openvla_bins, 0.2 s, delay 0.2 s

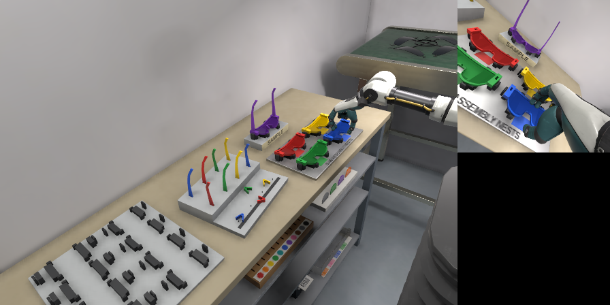R 426 -90 1220, 8 82 57, -76 -32 56, 43, tips 15 18 124, 23 76 126, 6 76 125, -10 40 66, -22 39 59. Base. Camera 697, -9 -82 -56

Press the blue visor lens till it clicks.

128 128 128 128 128 128 116 128 128 128 128 128 128 128 128 128 128 128 128 128 128 128 128 128 128
